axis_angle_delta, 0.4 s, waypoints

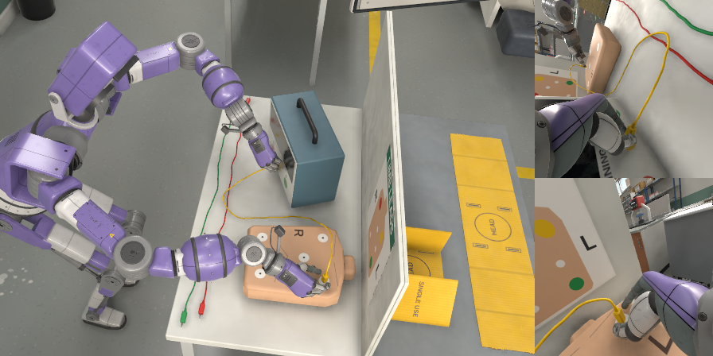R 820 -266 91, 64 46 -61, 58 -81 -1, 16, tips 15 25 124, 15 69 126, 6 43 74, -10 40 66. L 647 151 55, 52 34 -79, -35 92 17, 0, tips 25 -38 123, 16 -59 125, 6 -45 63, -10 -43 55. Base. Camera 705 -997 1353, -5 64 -77, 99 13 5

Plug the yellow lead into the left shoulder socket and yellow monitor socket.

right position: 0.2 0.1 -0.1; rotation: -0.48 0.88 0.03 0.1; thumb: 0.0 0.0 0.0; index: 0.0 0.0 0.0; middle: 0.0 0.0 0.0; ring: 0.0 0.1 -0.1
left position: 0.1 0.2 -0.3; rotation: 0.39 -0.44 0.81 1.2; thumb: -0.4 -3.4 -1.9; index: 0.8 3.6 -2.1; middle: 0.0 0.0 0.1; ring: 0.0 0.0 0.0
base: 0.0 0.0 0.0
